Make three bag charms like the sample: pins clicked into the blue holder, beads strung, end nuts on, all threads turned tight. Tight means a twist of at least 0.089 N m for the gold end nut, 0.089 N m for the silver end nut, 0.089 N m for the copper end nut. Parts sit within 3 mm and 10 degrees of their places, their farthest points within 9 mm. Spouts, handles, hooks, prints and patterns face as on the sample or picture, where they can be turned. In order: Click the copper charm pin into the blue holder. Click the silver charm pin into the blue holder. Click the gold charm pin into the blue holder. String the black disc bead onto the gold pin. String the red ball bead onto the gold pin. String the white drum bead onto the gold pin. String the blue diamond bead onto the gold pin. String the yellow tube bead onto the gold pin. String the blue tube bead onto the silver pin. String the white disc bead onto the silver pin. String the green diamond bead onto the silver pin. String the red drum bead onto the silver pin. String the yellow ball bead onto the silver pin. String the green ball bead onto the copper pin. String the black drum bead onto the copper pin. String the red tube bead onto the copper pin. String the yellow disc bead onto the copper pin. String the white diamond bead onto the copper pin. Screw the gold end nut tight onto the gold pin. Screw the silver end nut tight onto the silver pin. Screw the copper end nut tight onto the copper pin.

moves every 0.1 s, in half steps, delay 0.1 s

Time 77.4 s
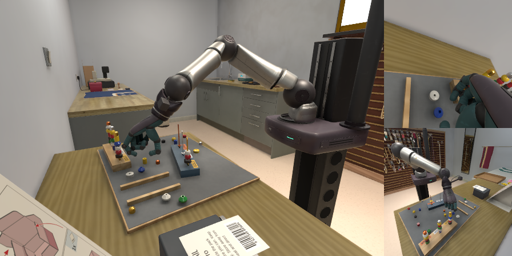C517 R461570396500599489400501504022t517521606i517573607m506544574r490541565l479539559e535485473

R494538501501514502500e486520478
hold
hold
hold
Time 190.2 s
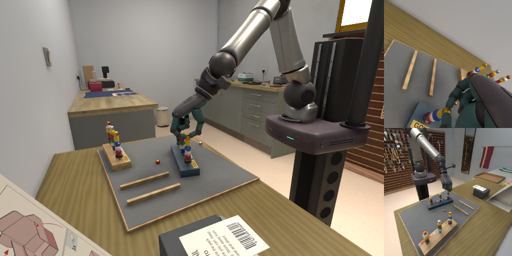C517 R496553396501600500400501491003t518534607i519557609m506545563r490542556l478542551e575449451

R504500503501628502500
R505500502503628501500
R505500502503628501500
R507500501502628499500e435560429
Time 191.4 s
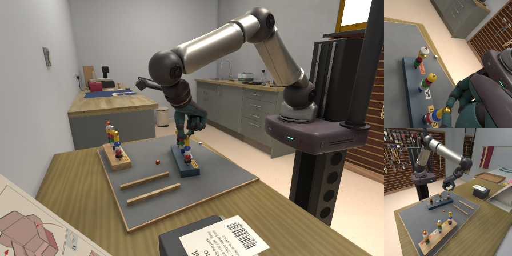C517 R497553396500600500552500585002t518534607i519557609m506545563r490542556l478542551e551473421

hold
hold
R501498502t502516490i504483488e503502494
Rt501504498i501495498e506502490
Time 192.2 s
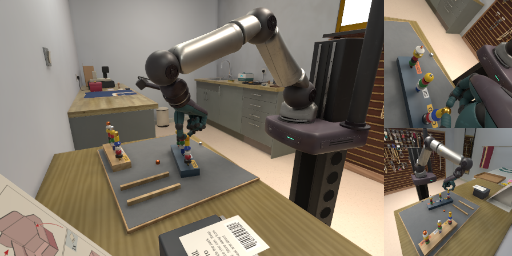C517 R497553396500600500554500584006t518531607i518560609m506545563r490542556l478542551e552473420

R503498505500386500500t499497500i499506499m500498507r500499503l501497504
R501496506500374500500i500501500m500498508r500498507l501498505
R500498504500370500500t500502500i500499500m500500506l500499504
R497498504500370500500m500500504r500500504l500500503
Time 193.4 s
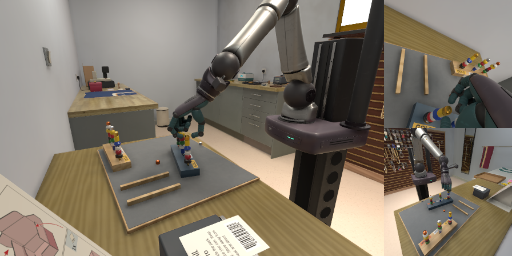C517 R497553396501600501400501493012t517528607i518566608m506543574r490540566l479539559e578448445

R497496502498414501500e456514598
R497498502498418501500
R499496503496420500500
R499496503496418500500
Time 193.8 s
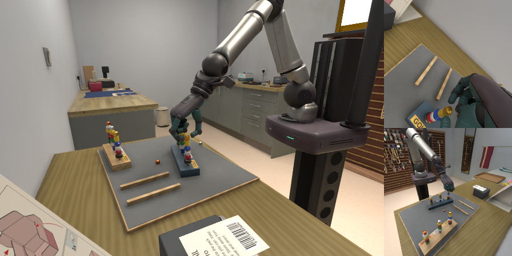C517 R496554396501600502418501443012t517528607i518566608m506543574r490540566l479539559e572450460

R498494501497410499500
R498494501497396499500
R498494501497384499500
R501494502497376499500
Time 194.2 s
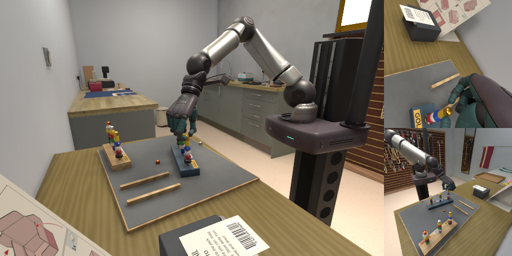C517 R496553395500600501461501408012t517528607i518566608m506543574r490540566l479539559e555466485

R503496501497372499500
R503500498497370499500
R503502498500370500500
R506502499500370500500e428576400
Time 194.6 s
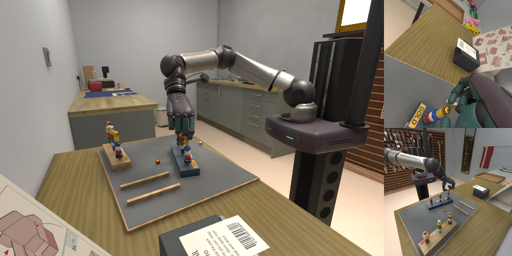C517 R496553395500600500536500407012t517528607i518566608m506543574r490540566l479539559e537493492

R508500498502370499500
R506500499502370499500
R506500499502388499500e467530383
R506498499502430499500
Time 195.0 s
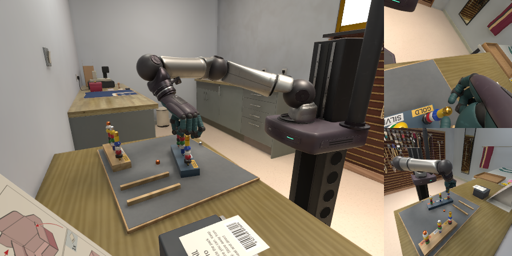C517 R496553395500600499591500458012t517528607i518566608m506543574r490540566l479539559e526504475

R504498500
R503498501503492501500
hold
hold
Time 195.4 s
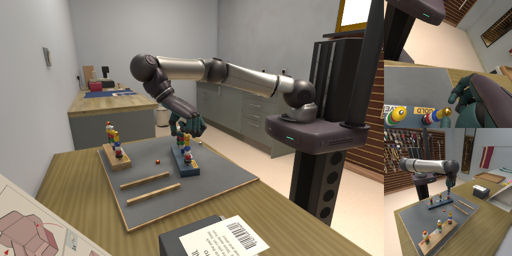C517 R497553395500600499598500479012t517528607i518566608m506543574r490540566l479539559e524506466

Rt500505500i500495500
R500500500
Ri500494500
Ri501494500
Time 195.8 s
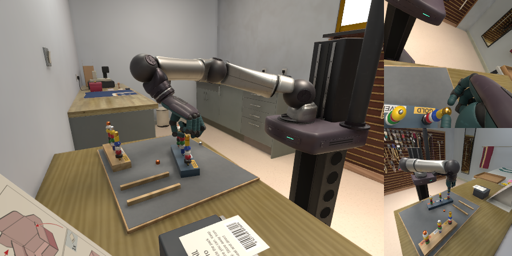C517 R497553395500600500598500479006t517531607i518562608m506543574r490540566l479539559e524506465

Ri501494500
R503500501500508500500t500499500i501494500
R501500502500544500500t501502498i501496497m500500499
R499500503501588502500t501513493i502488492m500500497r500500498l500501498
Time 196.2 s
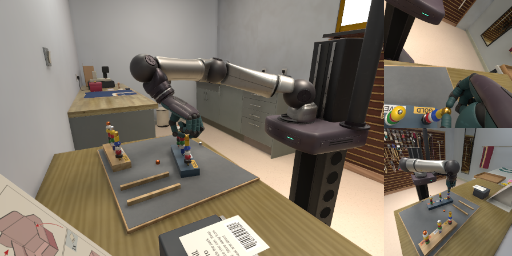C517 R497553395500600500597500476004t517531607i519557609m506543574r490540566l479539559e524506465

R498500505500618500500t503522487i504482486r500500497l501500497e535470616
R501498506500632500500t503523485i505479484m500500497
R500498504497634499500t504524484i505477483m500500497r500500497l501501497e562446614
R500500504498634501500t505524484m500500497r500500497l501500498
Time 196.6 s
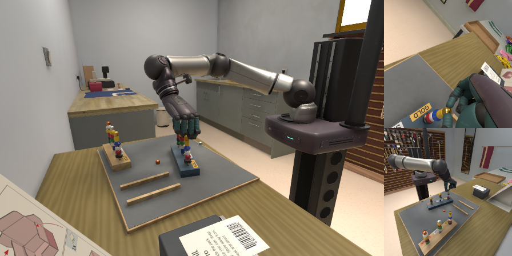C517 R496553395500600501560501420002t516533606i518557608m506544571r490540563l479539557e529501482

R500500504498634501500i505477483m500500497l500500498
R502500503498634501500m500500497r500501497l500500498
R502500503498630501500
R504502503498624501500m500500497r500501497l500501498
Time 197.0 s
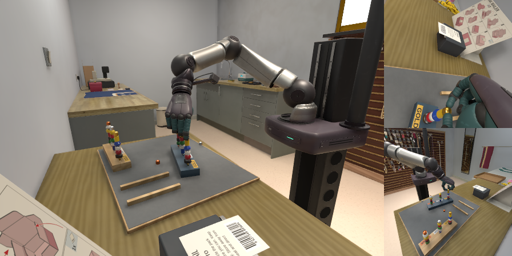C517 R496553396500600502484502401002t516534607i519557608m506544567r490541560l479540554e544483493

R504502503498612501500
R505502504499600503500m500500497r500501498l500501498
R503502505499590503500e595412355
R503502505499584503500
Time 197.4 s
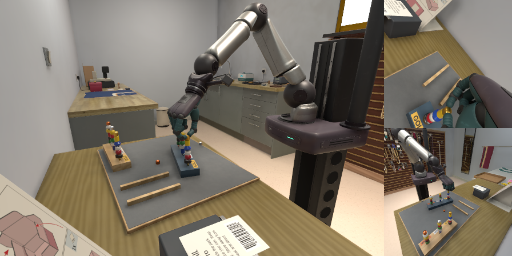C517 R496553396501600501427501432002t516534607i519558608m506544564r490542557l478541552e563457474

R502502503498582501500m500501499r500501499l500501499
R502500503500580500500e549480399
R504500503501584502500
R502500503501598502500
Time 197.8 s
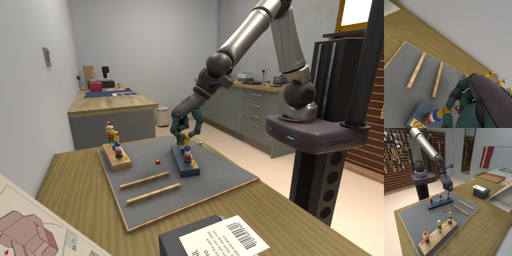C517 R496553396501600500403501474002t516534607i519558608m506545563r490543556l478542551e576449453

R504500503501614502500
R504500503501626502500
R504500503501632502500
R505500502503634501500
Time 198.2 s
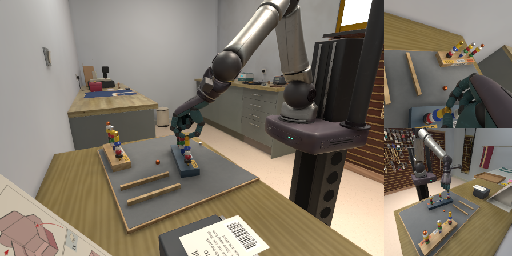C517 R496553396501600499405501531002t516534607i519557609m506545563r490543556l478542551e576450440

R505500502503634501500
R506500499502634499500
R506500499502634499500t506524483e432570435
R506500499502634499500
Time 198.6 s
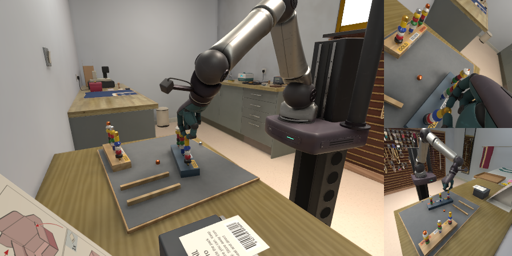C517 R497553396499600500466500594002t516534607i519557609m506545563r490543556l478542551e567458426

R504500500501634497500
R504500500499634498500
R502500499499624498500
R502500499499584498500
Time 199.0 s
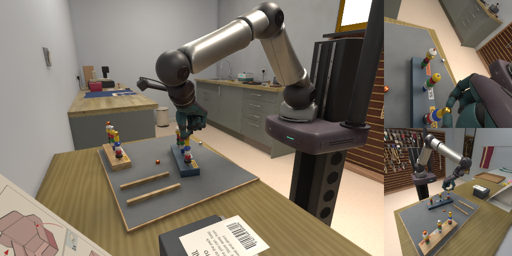C517 R497553396499600500544500590002t516534607i519557609m506545563r490543556l478542551e556470419

R503500501499542498500
hold
Rt506522484i505478484
Rt506518488i504482488m500501499r499501499
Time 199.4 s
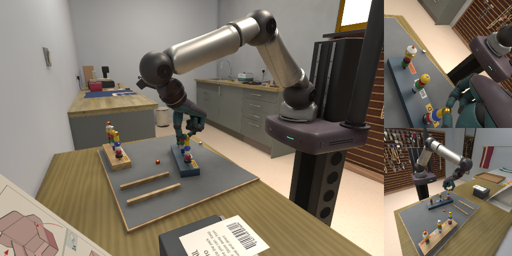C517 R497553396500600500567500574002t516534607i519557609m506545563r490543556l478542551e551475418

R501500502500500500500t504512493i502488493r500501499l500501499
R501498502t501504498i501496498m500500499r500500499l500500499
Rt498499500i500501500m500499501r500499501l500500501
Rt498496501i500503500l500499501
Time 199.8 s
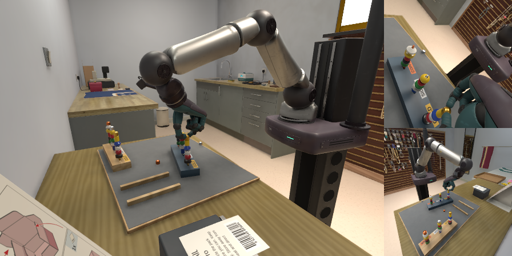C517 R497553395500600500567500574003t518534607i518558609m506545562r490543555l478542550e551475418

R502498503500490500500t499494501i500507500
R502498503500452500500t499491501i499510499m500499505r500500503l500500501
R502498503500410500500t501497499i499506499m500498507r500499504l501499503
R502496503500380500500m500498507r500498507l501498506
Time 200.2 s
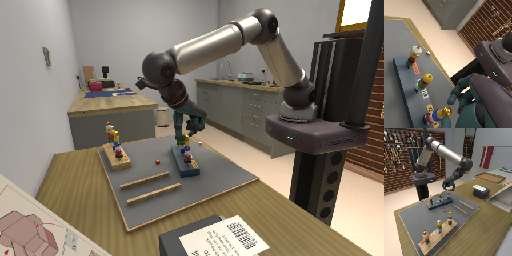C517 R497553396500600500555500583014t516526608i518566608m506544565r490542558l477542551e552474418

R501496506500368500500m500500506l501499504
R498496505500366500500i500499500m500501505r500499505
R500498504501366502500r500500502l501499503e564432553
R499498503501366502500t500501500r500500502
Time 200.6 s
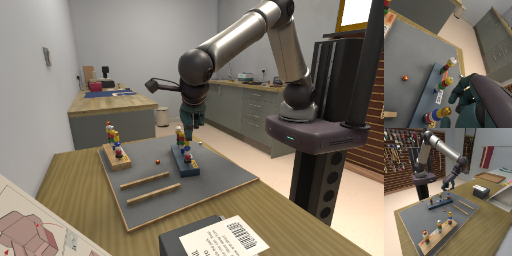C517 R497553396501600500481500598013t517527607i517566608m506543573r490540564l478540556e563464421

R499498503501366502500
R499496503500366500500l500500501
R499498503500366500500l500500501
R501498502498366501500
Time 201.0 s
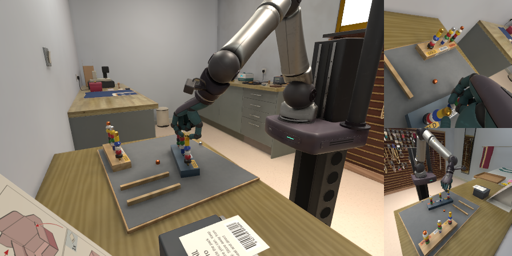C517 R496553396501600501416500554012t517528607i517566608m506543574r490540566l479539559e574453432

R501498502498372501500
R501496502498388501500
R499496503498406501500
R498498501498420501500e466506586
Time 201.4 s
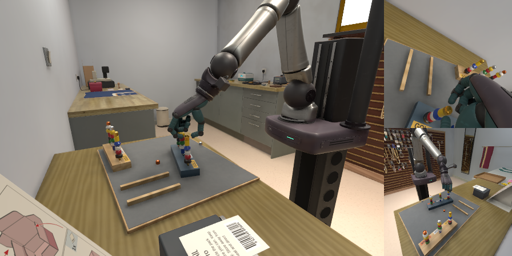C517 R497553396501600501402501482012t517528607i517566608m506543574r490540566l479539560e579448445

R497498504498424501500
R499498503497426499500
R499496503497424499500
R498496501497420499500
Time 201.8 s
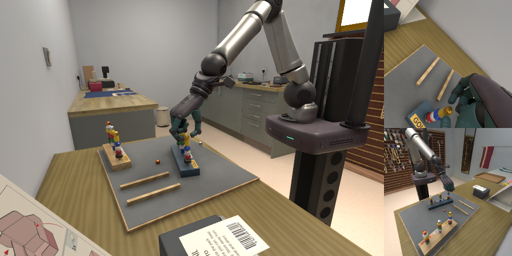C517 R496554396501600502420502440012t517528607i517566608m506543574r490540566l479539560e571451461

R498496501497408499500
R498494501497394499500
R500494500496380500500
R500496500497372499500
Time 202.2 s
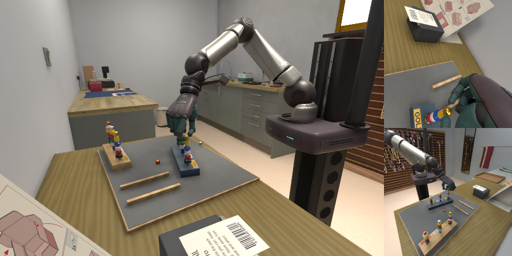C517 R496553395500600502465502406012t517528607i517566608m506543574r490540566l479539560e554467486

R503498501497368499500
R503500498500366500500e403628454
R506502499500366500500
R506504499502366499500
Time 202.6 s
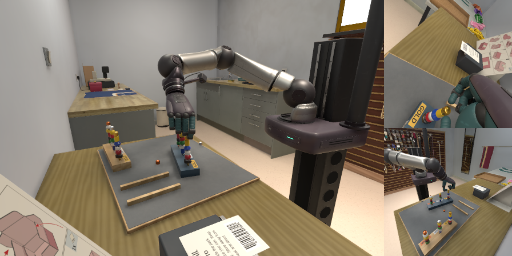C517 R496553395499600500542500409012t517528607i517566608m506543574r490540566l479539560e536493491

R506502499502366499500
R508500498503370498500
R508500498503406498500e473524398
R506498499503448498500
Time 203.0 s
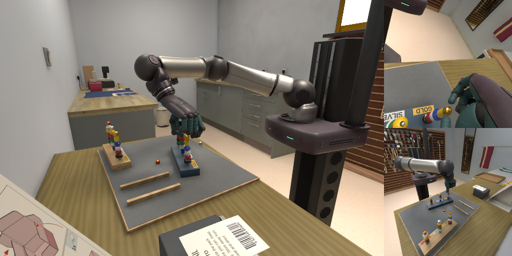C517 R496553395500600499594500466012t517528607i517566608m506543574r490540566l479539560e526504472

hold
R503498501
hold
hold
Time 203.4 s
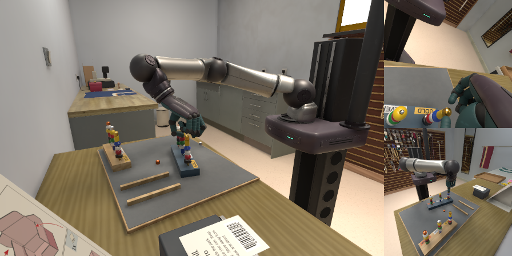C517 R497553395501600500598499479012t517528607i517566608m506543574r490540566l479539560e524505465

hold
R500500500t500505500i500495500
R500502500
Ri500495500
Ri501495500
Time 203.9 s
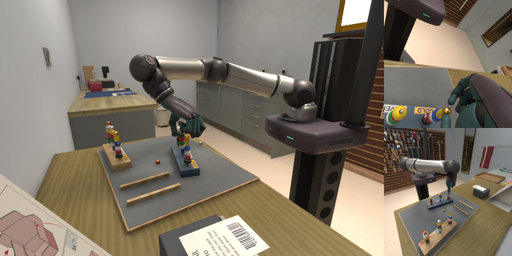C517 R497553395501600500598500479007t517531607i518563608m506543574r490540566l479539560e524505465

Ri501495500
R501498502501508502500t500496500i501495500
R501500502501544502500t501502498i501496498
R499500503499586503500t502512493i502488492m500500498r500500498l500501498
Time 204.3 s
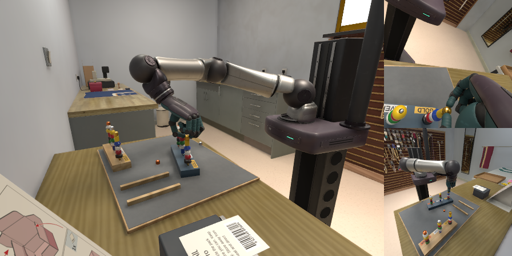C517 R497553395500600500598500478004t517532607i519558609m506543574r490540566l479539560e524505465

R500500504498614501500t503523487i504483487m500500497r500500497l501500497e534474614
R500498504498626501500t503524486i505480485m500500497
R500498504497630499500t503524485i505478484m500500497r500500497l501501497
R500498504497630499500t503525484m500500497r500500497l501501498e572424592
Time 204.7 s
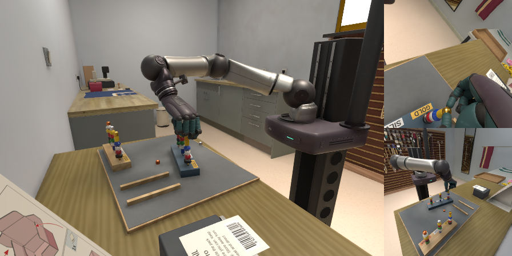C517 R496554395499600501569501428002t518533606i518557608m507543571r490540563l479539557e529501481

R502498503497630499500m500500497l500500498
R502500503498630501500i505477483m500500497r500500497l500500498
R502500503498628501500
R504502503498624501500i505477482m500500497r500501497l500501498
